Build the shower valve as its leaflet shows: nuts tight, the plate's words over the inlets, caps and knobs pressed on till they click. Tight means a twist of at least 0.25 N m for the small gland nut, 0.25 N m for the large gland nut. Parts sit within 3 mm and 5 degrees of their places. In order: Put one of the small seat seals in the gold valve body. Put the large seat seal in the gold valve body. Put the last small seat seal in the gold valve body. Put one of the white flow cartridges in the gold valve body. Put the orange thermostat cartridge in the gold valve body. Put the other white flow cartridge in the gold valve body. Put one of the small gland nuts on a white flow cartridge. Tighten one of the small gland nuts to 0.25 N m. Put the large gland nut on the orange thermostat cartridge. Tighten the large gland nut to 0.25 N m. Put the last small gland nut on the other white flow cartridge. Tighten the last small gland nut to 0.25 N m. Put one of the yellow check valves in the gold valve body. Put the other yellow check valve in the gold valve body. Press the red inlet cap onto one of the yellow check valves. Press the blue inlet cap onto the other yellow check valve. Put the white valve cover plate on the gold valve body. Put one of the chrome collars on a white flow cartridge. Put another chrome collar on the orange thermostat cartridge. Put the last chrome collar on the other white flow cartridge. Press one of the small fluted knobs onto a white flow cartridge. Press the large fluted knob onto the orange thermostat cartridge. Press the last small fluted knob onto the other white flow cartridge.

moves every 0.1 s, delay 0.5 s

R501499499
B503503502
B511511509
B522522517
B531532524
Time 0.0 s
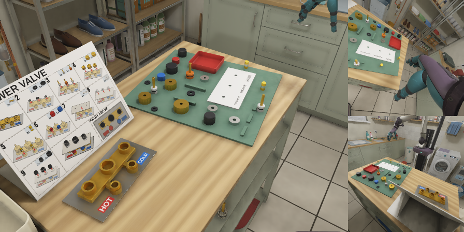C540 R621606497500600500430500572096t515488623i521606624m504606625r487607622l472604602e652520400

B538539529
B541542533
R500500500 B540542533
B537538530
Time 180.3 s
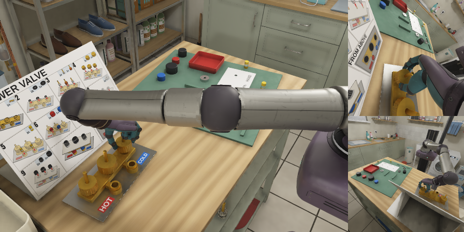C540 R461665415500600500580500560041t514518624i524573625m507574625r490543556l478542551e525598373

R502498500500444501500t501502500r500499505e523463439
R502498500501439500500r500500504l501498503
R503498501502437500500r500500502l501499504
R502498500502437500500r500500502l501499503
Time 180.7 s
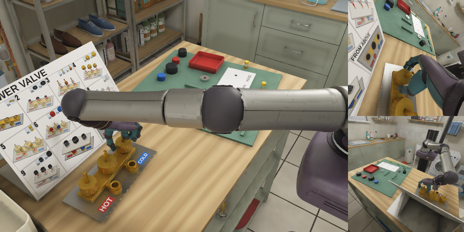C540 R461665415500600499573500568057t514510624i523582625m506582625r490542558l478542552e526597370

R502499500501436501500l500500502
R502500500500436501500
R503500500500438501500
R502499500500444501500
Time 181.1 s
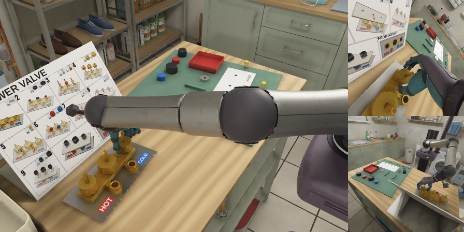C540 R461665415500600499517501599056t515511624i523582625m506582625r490541564l479539557e532584351

R501497499500450502500
R500496499500453502500
R500495499500455502500e524488607
R499495500500456502500e526502604
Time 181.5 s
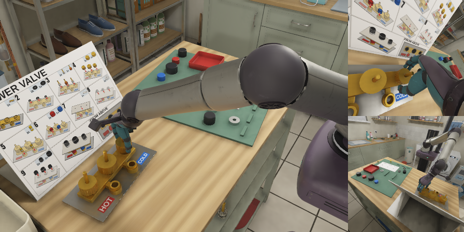C540 R462666415501600499444502583056t515511624i523582625m506582625r490541565l479539559e539566352

R499495500499454502500e528517602
R499496500499449501500e528532600
R499495502498444502500e526546592
R499494503498441502500e518556575
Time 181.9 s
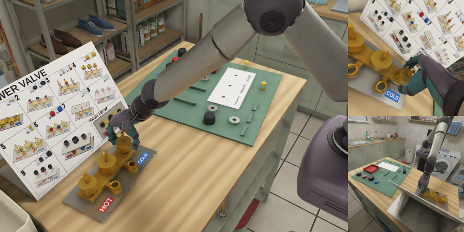C540 R462666415502600500407502536056t515511624i523582625m506582625r490541566l479539559e545550384

R500495504498439502500
R501497504499437501500
R502498503499437501500
R502499503499437500500
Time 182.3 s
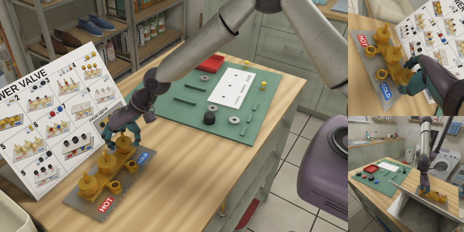C540 R462666414502600501402502480056t515511624i523582625m506582625r490541566l479539559e553553417

R502499502499440500500
R502500502499446499500
R502500501499458499500
R503499500500475499500
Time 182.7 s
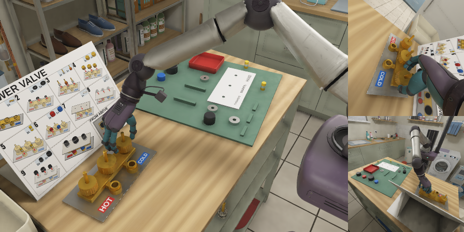C540 R461665415500600501448501414056t515512624i523582625m506582625r490541566l479539559e554577438

hold
hold
hold
hold
